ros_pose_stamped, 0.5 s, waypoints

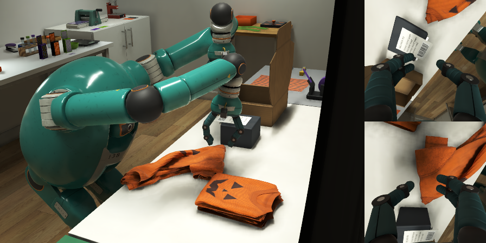R 512 7 869, -14 -6 -99, -93 -34 15, 43, tips 0 -30 146, 12 30 147, -12 30 147. L 430 192 980, 0 0 -100, -87 -50 0, 43, tips 0 31 145, 12 -29 147, -12 -29 146. Base. Camera 996 -1056 1408, -46 80 -38, 87 49 -3
right_pose: {position: {x: 0.5118, y: 0.0074, z: 0.8685}, orientation: {x: 0.817, y: -0.571, z: -0.038, w: 0.064}}
right_gripper: {position: 0.0428}
right_thumb: {thumb_x: 0.0000, thumb_y: -0.0303, thumb_z: 0.1455}
right_index: {index_x: 0.0115, index_y: 0.0296, index_z: 0.1468}
right_middle: {middle_x: -0.0115, middle_y: 0.0296, middle_z: 0.1468}
left_pose: {position: {x: 0.4298, y: 0.1923, z: 0.9798}, orientation: {x: -0.865, y: 0.501, z: 0.002, w: 0.001}}
left_gripper: {position: 0.0431}
left_thumb: {thumb_x: 0.0000, thumb_y: 0.0307, thumb_z: 0.1454}
left_index: {index_x: 0.0115, index_y: -0.0295, index_z: 0.1467}
left_middle: {middle_x: -0.0115, middle_y: -0.0295, middle_z: 0.1465}
base: {forward: 0.0000, left: 0.0000, turn_left: 0.000}

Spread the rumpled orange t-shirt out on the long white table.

right_pose: {position: {x: 0.5008, y: 0.0165, z: 0.8030}, orientation: {x: 0.810, y: -0.565, z: -0.091, w: 0.130}}
right_gripper: {position: 0.0431}
right_thumb: {thumb_x: 0.0000, thumb_y: -0.0305, thumb_z: 0.1455}
right_index: {index_x: 0.0115, index_y: 0.0290, index_z: 0.1468}
right_middle: {middle_x: -0.0115, middle_y: 0.0291, middle_z: 0.1468}
left_pose: {position: {x: 0.4297, y: 0.1913, z: 0.9800}, orientation: {x: -0.865, y: 0.501, z: 0.001, w: 0.002}}
left_gripper: {position: 0.0434}
left_thumb: {thumb_x: 0.0000, thumb_y: 0.0309, thumb_z: 0.1454}
left_index: {index_x: 0.0115, index_y: -0.0297, index_z: 0.1467}
left_middle: {middle_x: -0.0115, middle_y: -0.0293, middle_z: 0.1465}
base: {forward: -0.0001, left: 0.0000, turn_left: 0.000}
